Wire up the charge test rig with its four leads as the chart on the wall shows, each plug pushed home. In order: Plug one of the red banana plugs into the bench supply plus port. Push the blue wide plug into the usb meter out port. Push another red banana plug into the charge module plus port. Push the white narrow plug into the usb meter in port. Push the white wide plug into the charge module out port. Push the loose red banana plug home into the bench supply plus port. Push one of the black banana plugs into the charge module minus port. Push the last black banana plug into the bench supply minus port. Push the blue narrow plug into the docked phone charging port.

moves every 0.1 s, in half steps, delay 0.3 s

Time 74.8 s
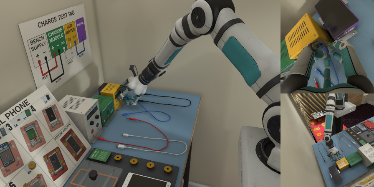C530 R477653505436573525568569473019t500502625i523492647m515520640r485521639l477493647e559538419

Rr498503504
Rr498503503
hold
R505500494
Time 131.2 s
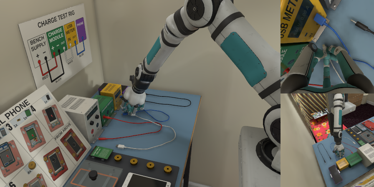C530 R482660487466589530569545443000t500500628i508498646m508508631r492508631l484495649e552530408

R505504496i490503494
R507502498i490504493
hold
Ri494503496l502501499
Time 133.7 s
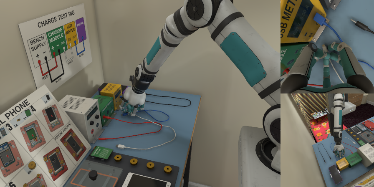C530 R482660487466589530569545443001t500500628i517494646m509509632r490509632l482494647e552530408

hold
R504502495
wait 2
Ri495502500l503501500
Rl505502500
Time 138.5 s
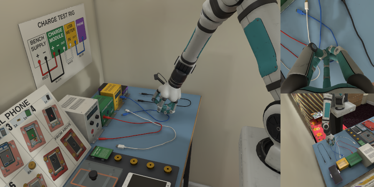C530 R521656476462592510590539484001t500500628i507497646m509510632r491509632l494496646e573518407

hold
hold
hold
R515502496
R528504496
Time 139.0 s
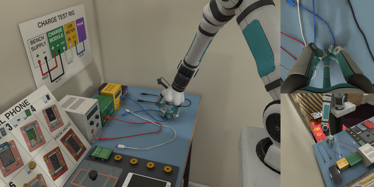C530 R524660475463592508591538482001t500500628i507497646m509510632r491509632l494496646e574520409

R541504495
R548502496
R554502495
R558502496
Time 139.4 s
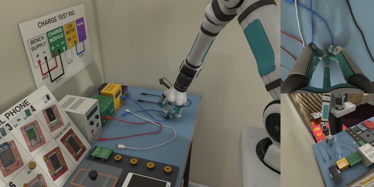C530 R527660475463592508591538482001t500500628i507497646m509510632r491509632l494496646e575520409

R559502494
R559502494
R556504495
R551504495
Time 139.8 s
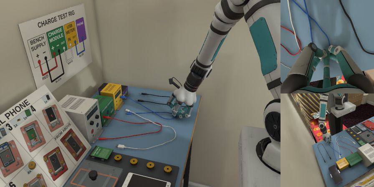C530 R538660475462592508591538482001t500500628i507497646m509510632r491509632l494496646e580519409

R541502495
R532502497
R518504496
R508504496
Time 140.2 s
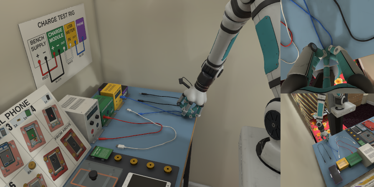C530 R549660474462592508590539482001t500500628i507496646m509509632r491509632l494495646e585518409

hold
hold
hold
hold
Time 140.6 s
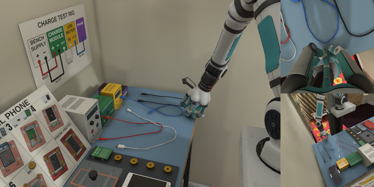C530 R552661474463592508591538482002t500500628i507497646m509510632r491509632l494496646e587518409

R496480499501502498500
R484462498504504498500
R453460493502506497500
R420468488498508493500
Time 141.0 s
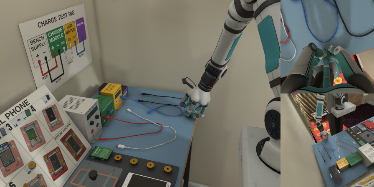C530 R552660474463592508591538482002t500500628i507497646m509510632r491509632l494496646e587518409

R399478485494512491500
R390488481496514492500
R388494479496514495500
R388496479498516496500
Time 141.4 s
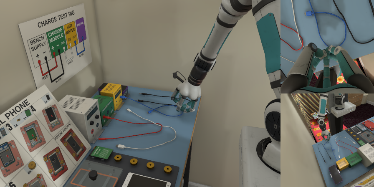C530 R539652473467594510591534477002t500500628i507497646m509510632r491509632l494496646e582513403

R391502479500512497500
R394508481501508498500
R411520486500500500500
R434534491499494502500
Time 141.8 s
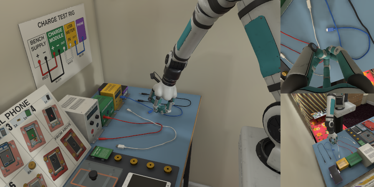C530 R513650469473596511590529466002t500500628i507497646m509510632r491509632l494496646e570514399

R466540495497494500500
R492538497
R504522498497498500500
R506508499
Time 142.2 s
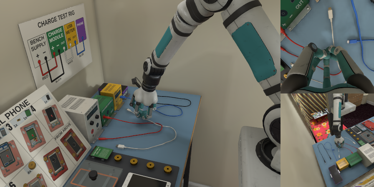C530 R495656467474596511590528467002t500500628i507497646m509510632r491509632l494496646e559519400

hold
hold
hold
hold
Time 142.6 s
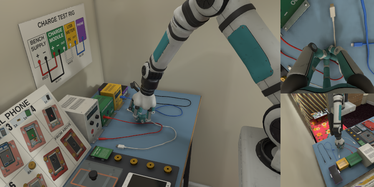C530 R495660467475596509591527468002t500500628i507497646m509510632r491509632l494496646e557522403

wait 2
R508502506
R514504515
R515504526
R518502533
R518500536
R519500534
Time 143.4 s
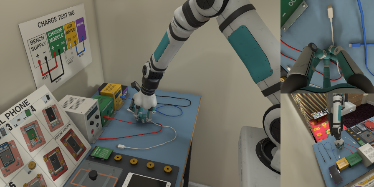C530 R496660469475596509591527467002t500500628i507497646m509510632r491509632l494496646e557523404

R519502529
R514500525
R511500516
R507500508
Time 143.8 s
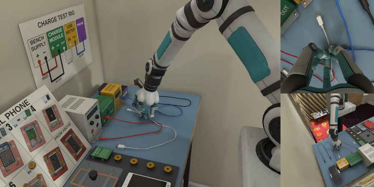C530 R499660476475596509591527467002t500500628i507497646m509510632r491509632l494496646e559525408

R504490498
R499476494
R487462498
R478456503
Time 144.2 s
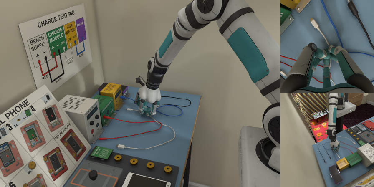C530 R501660481475596509591527467002t500500628i507497646m509510632r491509632l494496646e560527410

R485470504
hold
hold
hold
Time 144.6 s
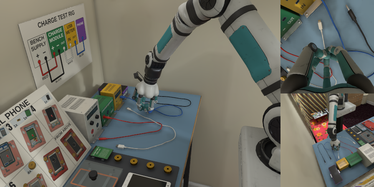C530 R498653481475596509591527467002t500500628i507497646m509510632r491509632l494496646e560524407

Ri505499501l495500501
hold
hold
hold
Rl499500500
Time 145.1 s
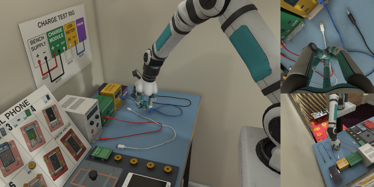C530 R497652481475596509591527468002t500500628i508497646m509510632r491509632l493496646e560523407

hold
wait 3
R492500507500508503500
R478502516502514504500
R465506524505522506500
